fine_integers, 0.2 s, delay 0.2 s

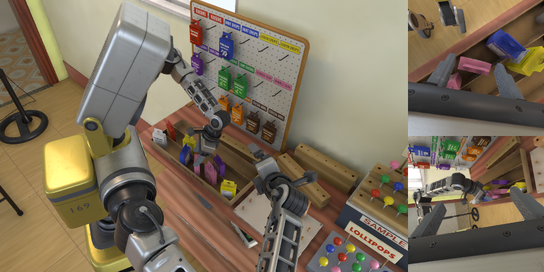R 405 -126 355, 23 85 -47, 26 -52 -81, 110. L 328 188 99, -40 15 -90, 36 93 0, 66. Base. Camera 62 -569 1002, 26 66 -70, 92 -38 -1
40485,-12568,35531,-20808,-1391,-4049,11000,32814,18764,9907,-4965,-26611,-1077,6647,0,0,0

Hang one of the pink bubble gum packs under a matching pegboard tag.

40474,-12575,35539,-20805,-1389,-4044,11000,32772,18802,6506,-4950,-26632,-1074,6647,-22,-3,3
